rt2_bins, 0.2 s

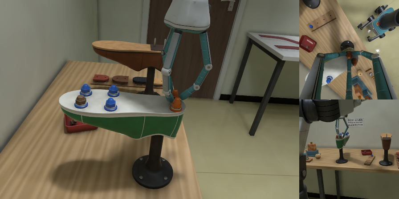R 520 -160 233, 0 1 -100, -32 95 1, 22, tips 0 -17 200, 15 9 200, -16 9 199. Camera 663 265 477, -17 -84 -51, -98 15 9

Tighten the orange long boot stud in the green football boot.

0 128 128 128 128 128 128 233 128 129 128 127 127 128 129 126 128
